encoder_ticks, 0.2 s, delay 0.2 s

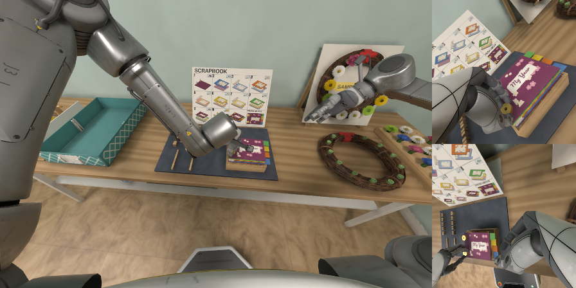R joints 49 87 -54 81 -45 79 -134, 544 -375 236, -38 86 -35, 57 -8 -82, 5, tips 16 35 135, 17 66 135, 7 47 80, -11 44 71. L joints 116 25 -124 125 35 -48 128, 509 -94 101, 0 1 -100, -90 44 0, 17, tips 16 -32 134, 26 -65 135, 7 -66 135, -11 -43 69. Torso joints 672. Base. Head -3 48. Camera 134 -7 569, 67 -3 -75, -5 -100 0
2606,3042,1433,2974,1532,2942,529,5,16,35,135,17,66,135,7,47,80,-11,44,71,3369,2338,641,3473,2450,1496,3502,17,16,-32,134,26,-65,135,7,-66,135,-11,-43,69,672,0,0,2048,2014,2594

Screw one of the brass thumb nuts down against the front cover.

2604,3041,1433,2973,1532,2941,526,5,16,35,135,17,66,135,7,47,80,-11,44,71,3315,2421,598,3328,2187,1992,3132,2,17,-49,129,23,-56,132,7,-57,132,-11,-43,64,673,0,0,2048,2014,2594
